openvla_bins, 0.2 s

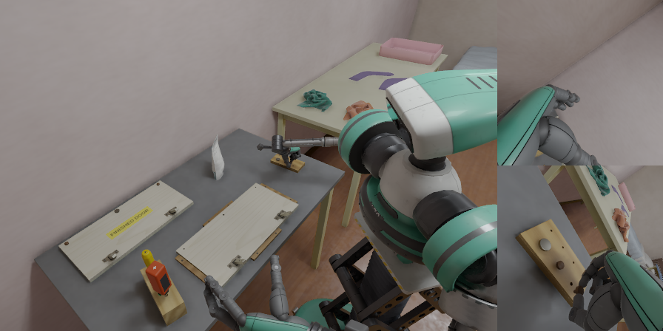R 213 -6 1506, 31 78 54, 40 -62 68, 3, tips 17 33 106, 18 59 108, 6 43 69, -10 41 61, -21 40 55. L -9 182 518, -35 -63 70, 94 -24 25, 96, tips 15 12 123, 21 -106 124, 4 -106 125, -13 -107 122, -28 -104 102. Base. Camera 970, -3 -79 -61

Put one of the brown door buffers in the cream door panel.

108 138 109 128 106 111 4 128 128 128 128 128 128 128 128 128 128 128 128 128 128 128 128 128 128 128 128 128 255 128 128 128 128 128 128 128 128 128 128 128 128 128 128 128 128 128 128
